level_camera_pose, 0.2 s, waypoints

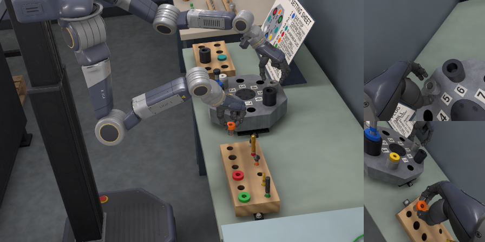R 77 901 1230, 0 100 0, 86 0 50, 21, tips 15 30 124, 25 65 125, 7 65 125, -9 41 58, -21 40 53. L 256 906 1501, -1 100 -3, -94 0 34, 47, tips 15 -15 125, 24 -77 126, 6 -76 126, -10 -42 58, -22 -41 53. Base. Camera 1820, -5 58 81, 100 9 0
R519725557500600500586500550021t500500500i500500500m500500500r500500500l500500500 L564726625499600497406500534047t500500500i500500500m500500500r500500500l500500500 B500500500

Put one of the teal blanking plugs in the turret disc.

R523719564500600500586500550006t504537482i496482493m498480491r499500499l500501498 L560721631499600497406500534049t500501500i500498500m500498500r500501505l501501504
